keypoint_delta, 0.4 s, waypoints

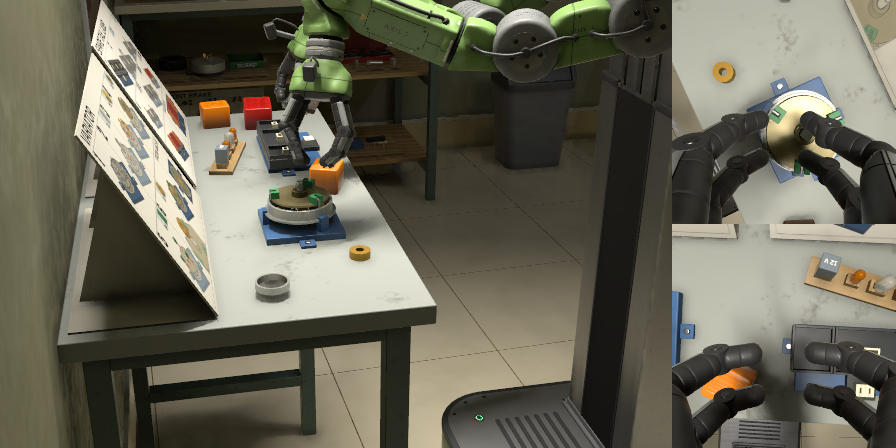R -85 479 1594, -32 94 -9, -26 1 96, 30, tips 18 -23 131, 18 23 131, -18 23 131, -18 -23 131. L -38 485 1356, -10 93 -35, -97 -1 26, 24, tips 18 20 147, 18 -20 147, -18 -20 147, -18 20 147. Base. Camera 605, 0 40 91, 100 1 0

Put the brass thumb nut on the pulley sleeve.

R501500499498499505500499496t500500500i500501500m500500500r500499500 L511492478507501496499501502t500500500i500500500m500500500r500500500 B500500500
